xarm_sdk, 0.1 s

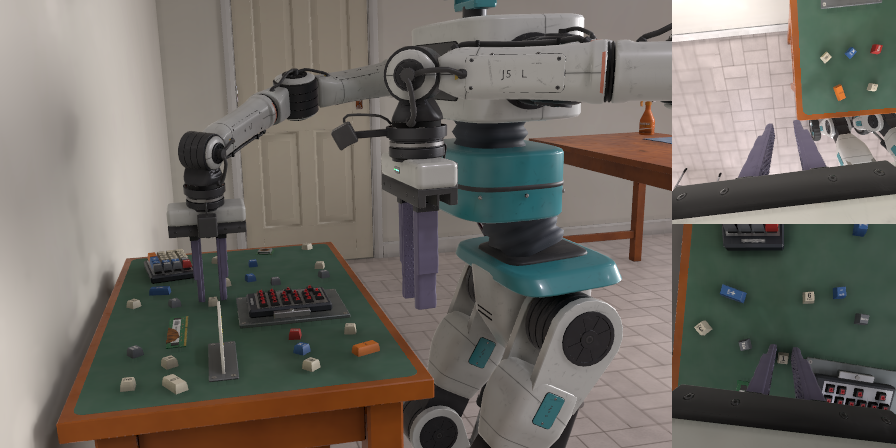R 556 -28 800, 0 -15 -99, -100 3 0, 26. L 330 410 912, 0 0 -100, 0 -100 0, 33. Base. Camera 607 1160 1181, -22 -95 -22, -97 24 -4
right.set_servo_cartesian([556.0, -27.8, 799.6, -179.9, -8.4, -92.0])
right.set_gripper_position(172)
left.set_servo_cartesian([330.2, 410.1, 911.6, -179.9, 0.2, 0.1])
left.set_gripper_position(218)
base.move(0.0, 0.0, 0.0)

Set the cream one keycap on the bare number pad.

right.set_servo_cartesian([555.8, -27.3, 799.4, -179.8, -8.3, -92.0])
right.set_gripper_position(92)
left.set_servo_cartesian([330.2, 410.1, 911.6, -179.9, 0.3, 0.1])
base.move(-0.2, 0.0, 0.0)
